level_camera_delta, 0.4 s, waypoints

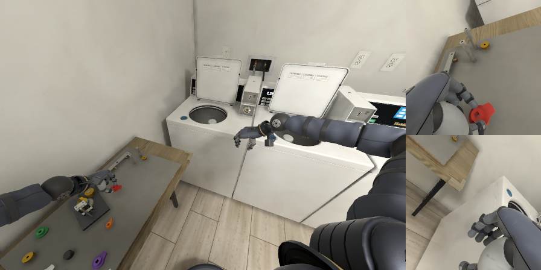R 209 497 493, 3 99 13, -90 -3 44, 39, tips 15 19 125, 21 74 126, 4 74 125, -12 74 122, -28 76 110. L -412 584 319, 17 99 2, 12 0 -99, 10, tips 15 -29 124, 16 -64 125, 7 -44 65, -10 -41 58, -21 -40 53. Base. Camera 1510, 0 65 76, 100 0 0

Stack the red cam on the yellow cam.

R500500500500500500501t500500500i500500500m500500500r500500500l500500500 L463460479500537500490t501490498i501510497m500499498r499499498l500499499 B500500499
